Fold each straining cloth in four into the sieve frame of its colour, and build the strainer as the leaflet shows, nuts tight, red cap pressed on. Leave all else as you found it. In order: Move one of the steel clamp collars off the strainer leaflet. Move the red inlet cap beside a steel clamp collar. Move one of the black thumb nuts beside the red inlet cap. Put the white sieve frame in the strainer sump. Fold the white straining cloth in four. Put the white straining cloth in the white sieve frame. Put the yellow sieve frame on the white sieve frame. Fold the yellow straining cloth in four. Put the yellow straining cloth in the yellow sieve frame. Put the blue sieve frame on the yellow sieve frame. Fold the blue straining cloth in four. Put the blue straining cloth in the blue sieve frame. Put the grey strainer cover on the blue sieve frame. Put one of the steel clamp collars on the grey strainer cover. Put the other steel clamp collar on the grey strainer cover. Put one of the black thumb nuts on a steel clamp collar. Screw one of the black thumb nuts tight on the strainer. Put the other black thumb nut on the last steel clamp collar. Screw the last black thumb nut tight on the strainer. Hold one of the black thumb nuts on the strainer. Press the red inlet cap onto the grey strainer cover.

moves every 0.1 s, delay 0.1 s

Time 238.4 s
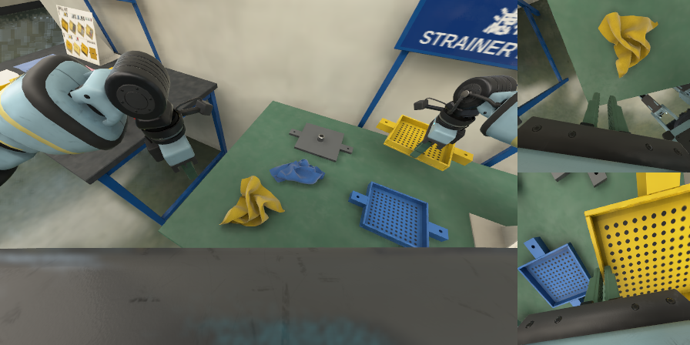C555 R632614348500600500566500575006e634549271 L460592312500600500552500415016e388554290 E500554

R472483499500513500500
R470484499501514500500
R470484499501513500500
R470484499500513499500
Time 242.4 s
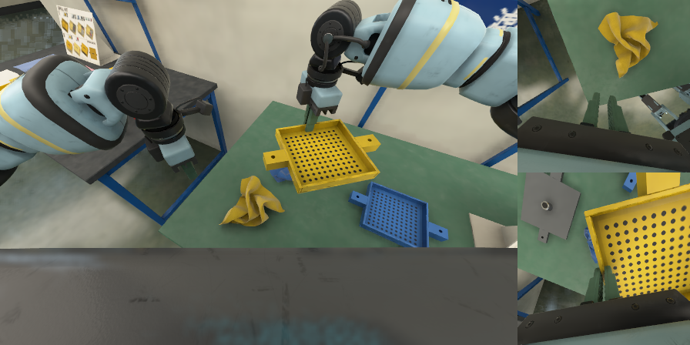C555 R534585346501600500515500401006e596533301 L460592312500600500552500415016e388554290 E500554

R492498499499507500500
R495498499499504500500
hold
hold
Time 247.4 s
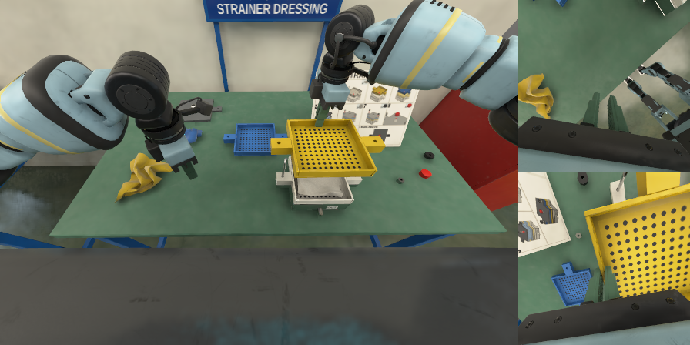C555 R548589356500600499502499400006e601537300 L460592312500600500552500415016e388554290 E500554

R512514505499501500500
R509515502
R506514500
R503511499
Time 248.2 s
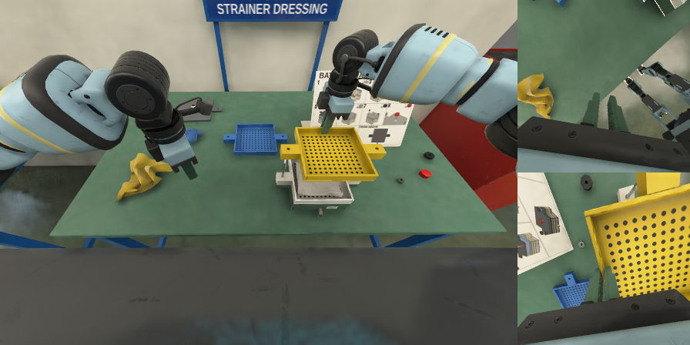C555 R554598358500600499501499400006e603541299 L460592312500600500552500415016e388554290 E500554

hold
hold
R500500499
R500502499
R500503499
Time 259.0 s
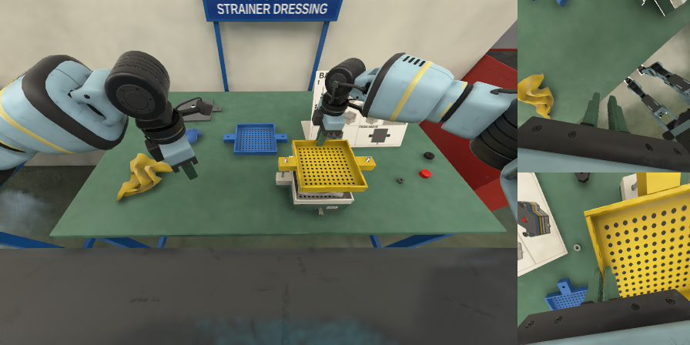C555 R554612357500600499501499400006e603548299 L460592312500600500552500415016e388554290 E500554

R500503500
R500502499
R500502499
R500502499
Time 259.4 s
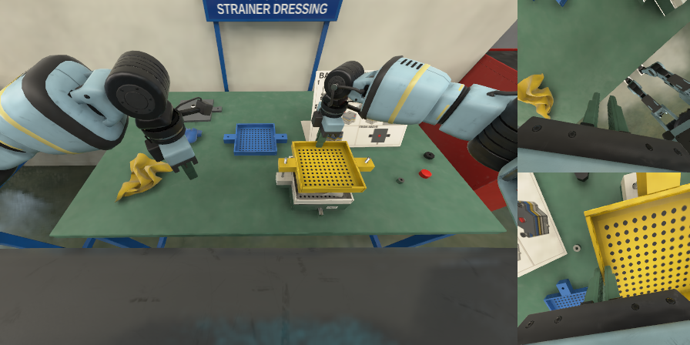C555 R554613357500600499501499400006e603548299 L460592312500600500552500415016e388554290 E500554

R500502500
R500502500
R500503499
R500502499
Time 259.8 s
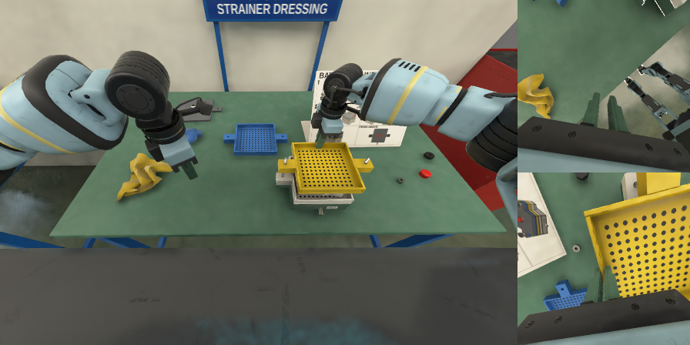C555 R554614357500600499501499400006e603549299 L460592312500600500552500415016e388554290 E500554

R500502500
R500502500
R500502499
R500502499
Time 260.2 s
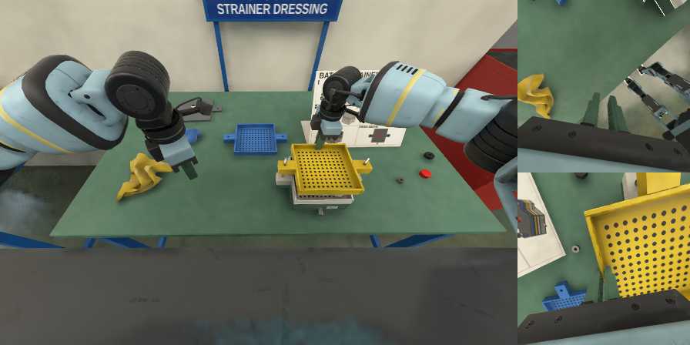C555 R554616357500600499501499400006e602550299 L460592312500600500552500415016e388554290 E500554

R500502500
R500502500
R500502499
R500503499
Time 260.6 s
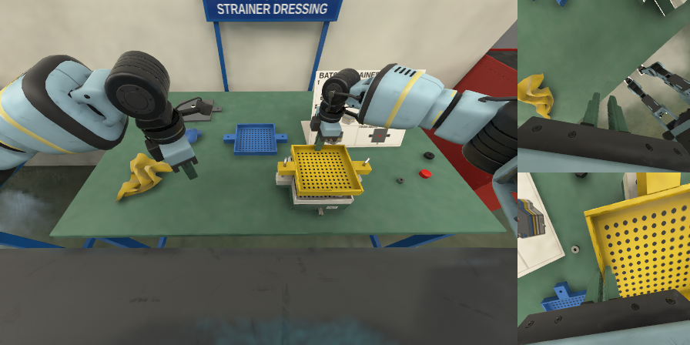C555 R554617357500600499501499400006e602551299 L460592312500600500552500415016e388554290 E500554

R500503500
R500502500
R500502499
R500502499
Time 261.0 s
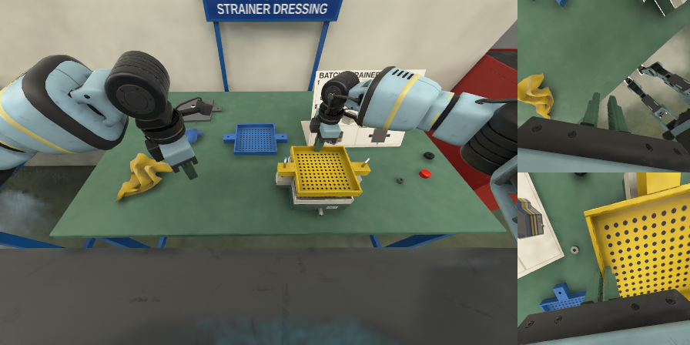C555 R554619357500600499501499400006e602551299 L460592312500600500552500415016e388554290 E500554

R500502499
R500502500
R500502500
R500502500
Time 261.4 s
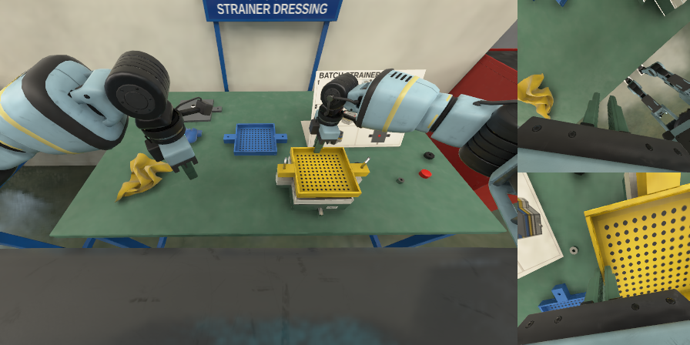C555 R554620357500600499501499400006e602552299 L460592312500600500552500415016e388554290 E500554

R500502499
R500503499
R500502499
R500502500
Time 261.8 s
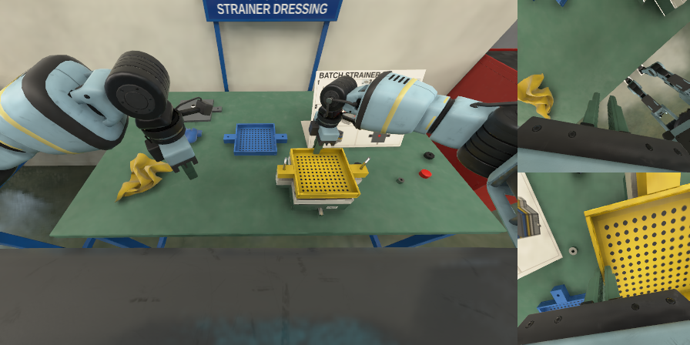C555 R554622357500600499501499400006e602553299 L460592312500600500552500415016e388554290 E500554

R500502500
R500503500
R500502499
R500502499
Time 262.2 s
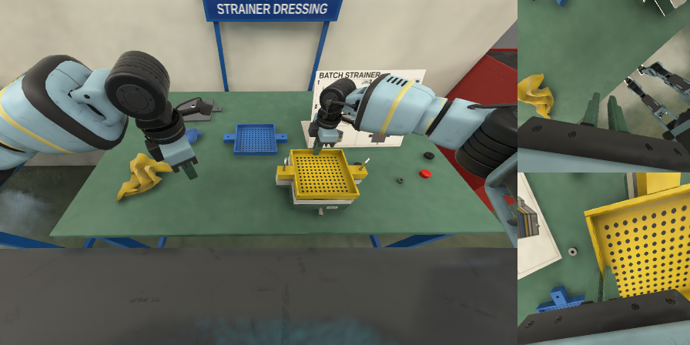C555 R554623357500600499501499400006e602553299 L460592312500600500552500415016e388554290 E500554

R500502499
R500503500
R500502500
R500502499
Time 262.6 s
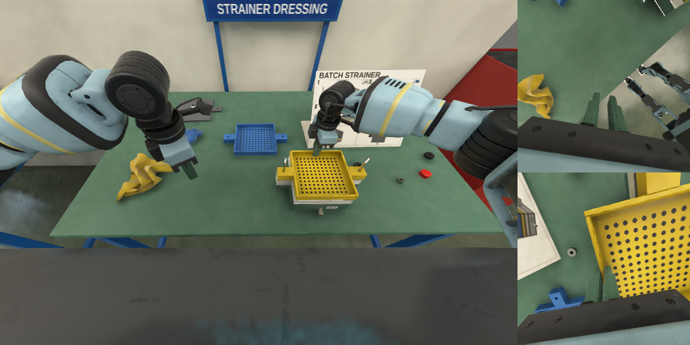C555 R554625357500600499501499400006e601554299 L460592312500600500552500415016e388554290 E500554

R500502499
R500502499
R500502500
R500503500
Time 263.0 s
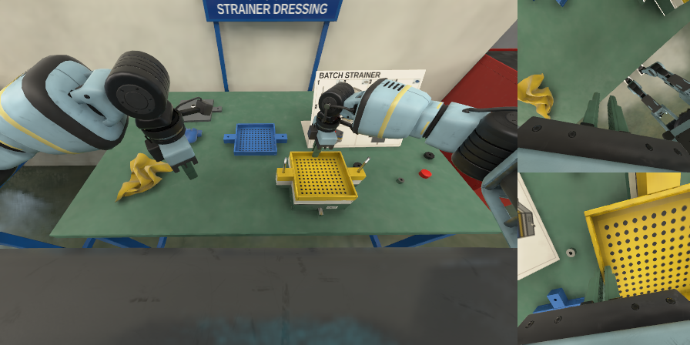C555 R554626357499600499501499400006e601555299 L460592313500600500552500415016e388554290 E500554

R500499500
hold
hold
hold
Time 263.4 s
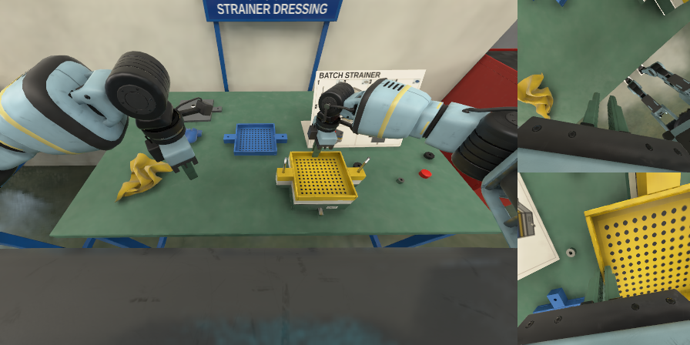C555 R554626357499600499501499400006e601555299 L460593312500600500552500415016e388554290 E500554

hold
hold
R500500499500500500524
hold
hold
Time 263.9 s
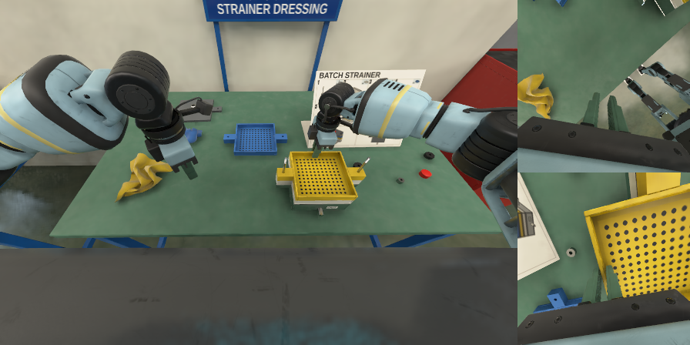C555 R554626357499600499501499400018e602555299 L460592312500600500552500415016e388554290 E500554

hold
hold
hold
R500494500
R500486500
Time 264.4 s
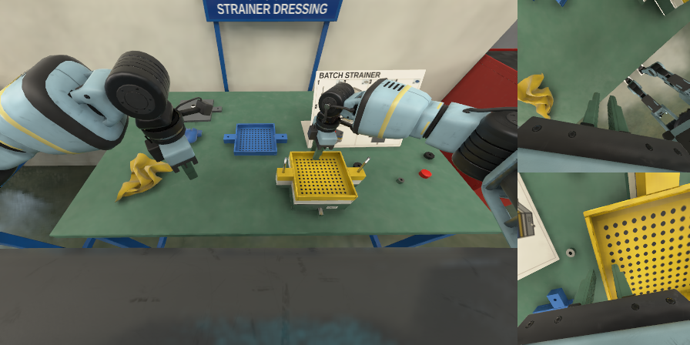C555 R554625357499600499501499400030e602554299 L460592312500600500552500415016e388554290 E500554

R500477500
R500471500
R500464500
R499461500500499500500
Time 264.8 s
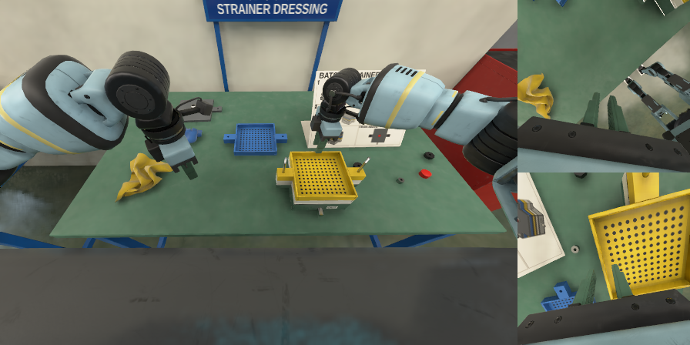C555 R554615357499600499500499400030e603551299 L460592312500600500552500415016e388554290 E500554

R499465499500496500500
R498471498500494500500
R497478497500491500500
R496484496500488500500
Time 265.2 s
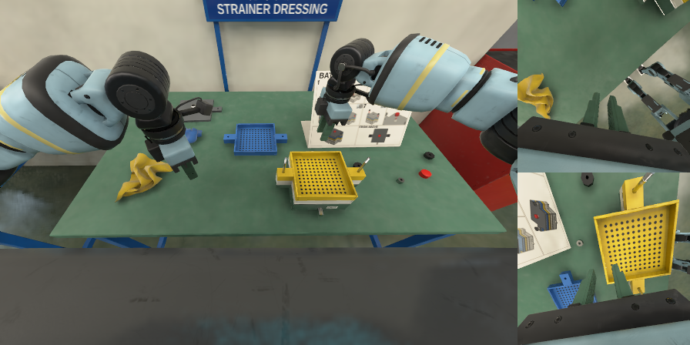C555 R553600357499600499507499400030e604544299 L460592312500600500552500415016e388554290 E500554

R495490495500486500500
R494493495500484500500
R494496495500483500500
R494497494500483500500
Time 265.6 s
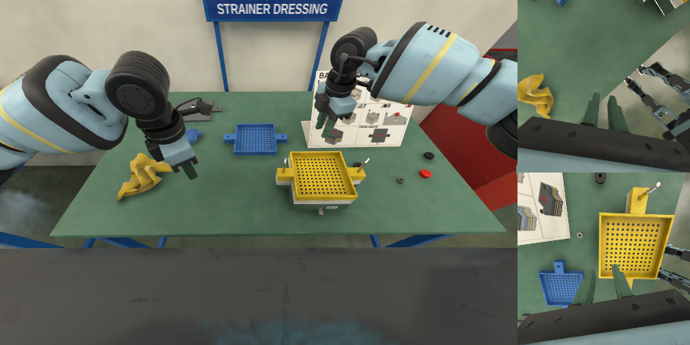C555 R551596355500600499529499404030e604542299 L460592312500600500552500415016e388554290 E500554

R494496494500483500500
R494496495500483500500
R494496495500482500500
R494496495500482500500
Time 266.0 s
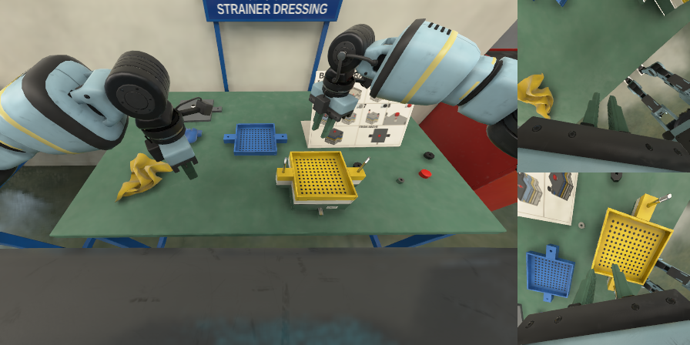C555 R548595352500600499553499415030e603541299 L460592312500600500552500415016e388554290 E500554

R494496494500483500500
R494496494500483500500e499495500
R494496495500483500500
R494496495500483500500
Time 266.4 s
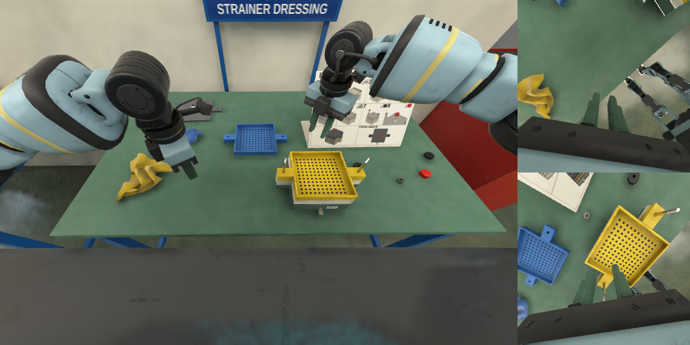C555 R545593350500600499576500435030e603539299 L460592313500600500552500415016e388554290 E500554

R494496494500483500500
R494496494500483500500
R494496495500483500500
R494496495500483500500
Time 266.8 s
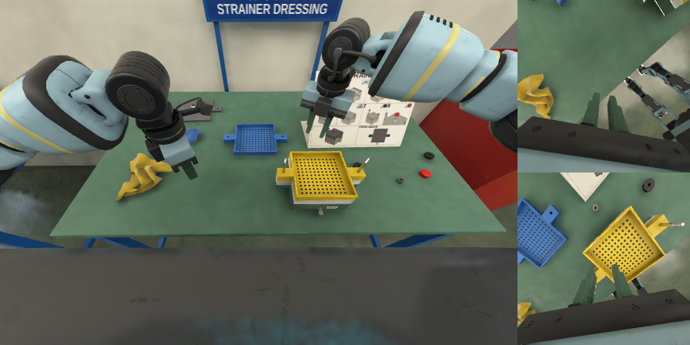C555 R543591347500600499590500456030e602539299 L460593313500600500552500415016e388554290 E500554

R494496494501483500500
R494496494500483500500
R494496495500483500500
R494496495500484500500
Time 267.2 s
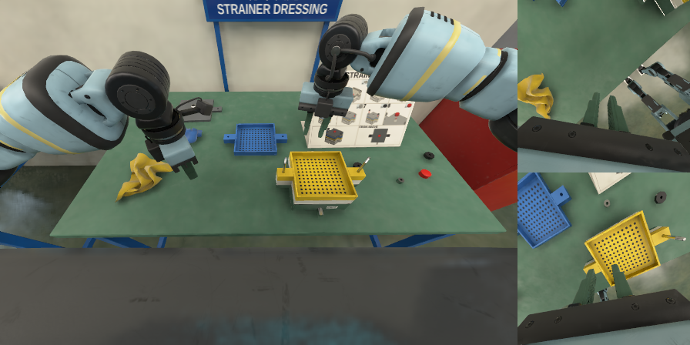C555 R540589345500600500598500481030e602538299 L460592313500600500552500415016e388554290 E500554

R495497495500486500500
R496497496500488501500
R497498497500491501500
R498499498500495500500
